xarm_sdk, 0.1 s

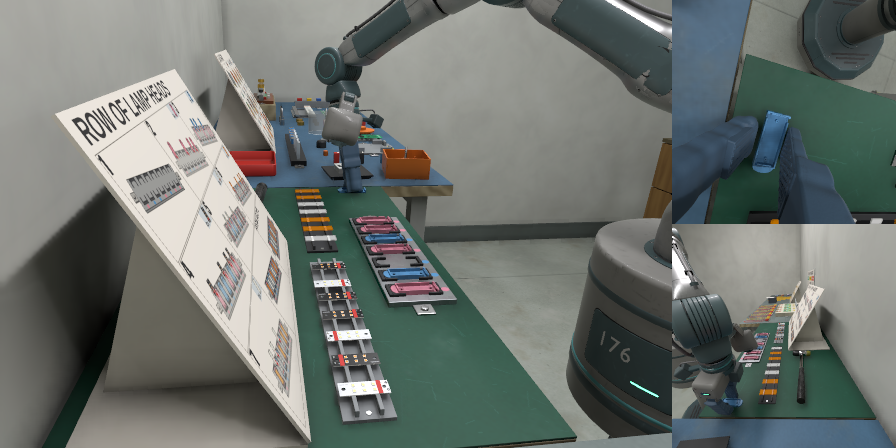R 333 -550 16, -6 26 -96, 31 92 23, 26. Base. Camera 783 357 310, -39 -85 -35, -91 40 2
arm.set_servo_cartesian([332.9, -550.3, 15.9, 166.7, -7.6, 163.5])
arm.set_gripper_position(248)
base.move(0.0, 0.0, 0.0)

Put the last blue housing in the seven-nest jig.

arm.set_servo_cartesian([333.0, -549.9, 13.5, 166.6, -7.7, 163.5])
arm.set_gripper_position(255)
base.move(0.0, -0.2, 0.0)
